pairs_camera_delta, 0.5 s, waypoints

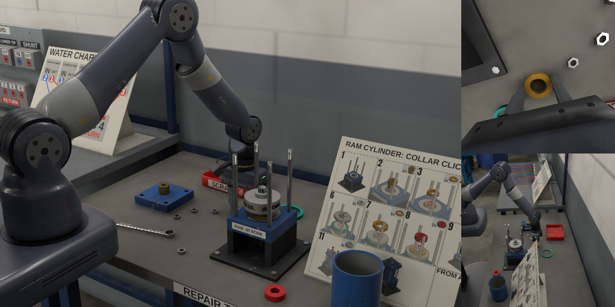R 34 145 1418, 1 93 36, -83 -19 53, 53. Base. Camera 665, -2 -93 -36

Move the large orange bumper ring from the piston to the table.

position x=+1 y=+0 z=+0 rotation rx=-0.1 ry=+0.0 rz=-0.2 grip=+10 | base forward=+0 left=+0 turn_left=+0.0
